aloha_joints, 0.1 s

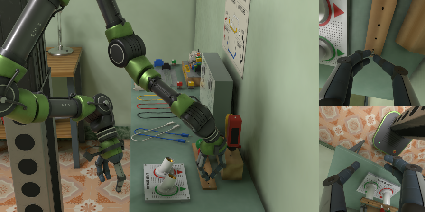R joints -43 -49 120 -40 -81 -72, 161 -244 115, 0 0 -100, -57 82 0, 56, tips 0 -37 145, 12 36 146, -12 36 147. L joints -45 24 47 -37 -51 -110, 490 -124 52, -5 0 -100, 99 10 -5, 4, tips 0 11 145, 12 -10 147, -12 -11 148. Torso joints 816. Base. Camera 227 -1395 906, 6 91 -42, 100 -6 1
[-0.786, 0.413, 0.815, -0.649, -0.892, -1.925, 0.03, 0.000, 0.011, 0.145, 0.012, -0.010, 0.147, -0.012, -0.011, 0.148, -0.744, -0.853, 2.100, -0.702, -1.411, -1.258, 0.44, 0.000, -0.037, 0.145, 0.012, 0.036, 0.146, -0.012, 0.036, 0.147, 0.816, 0.000, 0.000, 0.000]

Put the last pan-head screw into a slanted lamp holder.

[-0.786, 0.336, 1.021, -0.598, -1.022, -1.968, 0.11, 0.000, 0.010, 0.145, 0.012, -0.008, 0.146, -0.012, -0.034, 0.153, -0.751, -0.854, 2.100, -0.700, -1.416, -1.253, 0.45, 0.000, -0.037, 0.145, 0.012, 0.036, 0.146, -0.012, 0.036, 0.147, 0.816, 0.000, 0.000, 0.000]
